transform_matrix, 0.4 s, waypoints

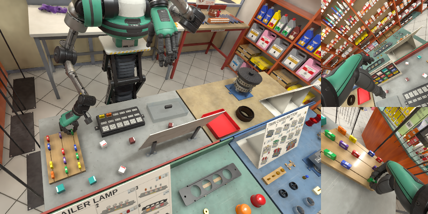R 351 -420 37, -1 0 -100, 0 -100 0, 4, tips 15 36 124, 24 54 126, 6 55 125, -10 41 63, -21 39 57. L 490 -85 554, 0 0 -100, -100 0 0, 96, tips 15 12 123, 21 -106 124, 4 -106 125, -13 -107 122, -28 -104 102. Base. Camera 940 -365 871, -52 43 -74, 45 87 19
right matrix: 1.000 -0.003 -0.012 0.351 -0.003 -1.000 -0.003 -0.420 -0.012 0.003 -1.000 0.037; gripper: 0.004; thumb: 0.015 0.036 0.124; index: 0.024 0.054 0.126; middle: 0.006 0.055 0.125; ring: -0.010 0.041 0.063; little: -0.021 0.039 0.057
left matrix: 0.000 -1.000 -0.002 0.490 -1.000 0.000 -0.001 -0.085 0.001 0.002 -1.000 0.554; gripper: 0.096; thumb: 0.015 0.012 0.123; index: 0.021 -0.106 0.124; middle: 0.004 -0.106 0.125; ring: -0.013 -0.107 0.122; little: -0.028 -0.104 0.102
base: 0.000 0.000 0.000

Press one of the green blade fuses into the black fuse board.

right matrix: 1.000 0.007 -0.011 0.349 0.007 -1.000 -0.004 -0.409 -0.011 0.004 -1.000 0.087; gripper: 0.000; thumb: 0.017 0.051 0.119; index: 0.022 0.046 0.123; middle: 0.006 0.048 0.122; ring: -0.010 0.041 0.059; little: -0.021 0.040 0.054
left matrix: 0.001 -1.000 -0.001 0.491 -1.000 -0.001 0.000 -0.085 0.000 0.001 -1.000 0.555
